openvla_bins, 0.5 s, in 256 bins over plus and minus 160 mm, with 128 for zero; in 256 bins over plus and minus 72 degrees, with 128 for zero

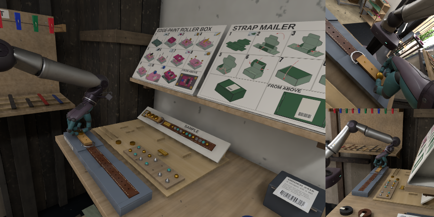R -348 111 786, -8 95 30, -58 19 -79, 10, tips 17 28 107, 18 63 108, 7 43 74, -10 40 66, -21 39 60. Base. Camera 402, 8 -95 -30

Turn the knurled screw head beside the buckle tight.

131 127 129 119 224 157 0 129 136 126 129 121 125 128 128 123 129 128 125 129 128 124 128 128 128
